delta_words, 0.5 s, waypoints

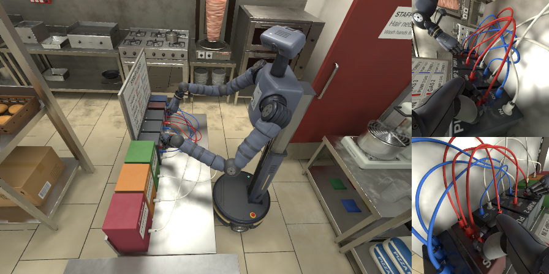R -226 864 1150, -69 65 32, 8 50 -86, 0, tips 19 40 122, 16 63 125, 6 45 63, -10 43 55, -22 42 50. L -212 881 801, -62 79 -1, 0 0 -100, 0, tips 18 -39 122, 16 -63 125, 6 -45 62, -10 -43 55, -22 -42 51. Base. Camera 1002, 4 70 72, 100 -6 0

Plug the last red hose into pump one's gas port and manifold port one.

R right 2 down 2 cw 2 tipleft 1t500522489i505472489m500500500r500500501l501500501 L right 1 down 1 away 1 ccw 1t502476489i505528488m501501501r500500500l501501500 B500500500
